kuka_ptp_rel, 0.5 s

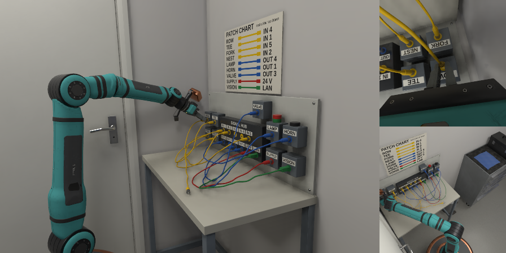R joints -23 1 100 -40 35 52, 799 217 183, 80 -7 -60, 9 100 0, 12. Camera 63 -1054 406, 45 88 -18, 89 -46 -3

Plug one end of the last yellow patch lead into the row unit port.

GRIP(0.0)
